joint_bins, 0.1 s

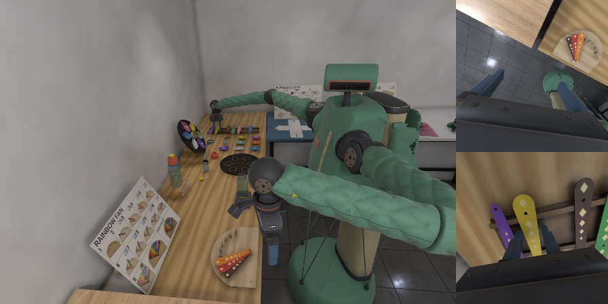R joints 77 79 -91 53 -84 78 -103, 630 -1022 27, 0 0 -100, -97 23 0, 38. L joints 9 99 10 112 105 -103 24, 556 613 383, 0 0 -100, 0 -100 0, 110. Torso joints 602. Base. Camera 668 1115 934, -5 -88 -47, -99 9 -7

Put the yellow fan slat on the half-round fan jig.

128 128 128 128 128 128 128 80 128 128 128 128 128 128 128 255 128 128 128 128
